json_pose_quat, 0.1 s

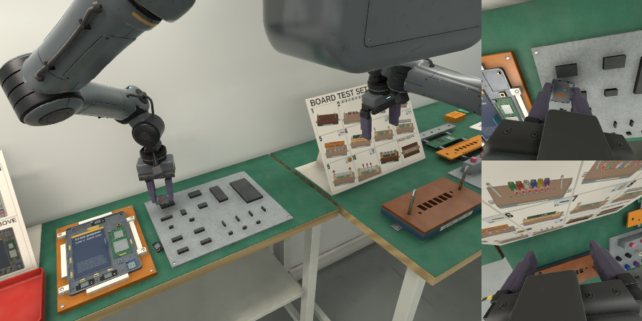R 239 -351 175, 1 -20 -98, -4 -98 20, 94. L 426 284 53, 0 1 -100, -33 -94 -1, 38. Base. Camera -362 405 587, 78 -38 -49, -46 -89 -6
{"right": {"position": [0.239, -0.351, 0.175], "rotation": [0.102, 0.995, -0.020, 0.006], "gripper": 0.094}, "left": {"position": [0.426, 0.284, 0.053], "rotation": [0.005, -0.986, 0.168, 0.000], "gripper": 0.038}, "base": [0.000, 0.000, 0.000]}

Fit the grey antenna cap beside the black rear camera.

{"right": {"position": [0.238, -0.351, 0.175]}, "left": {"position": [0.437, 0.341, 0.052], "rotation": [0.005, -0.998, 0.069, 0.001], "gripper": 0.033}}
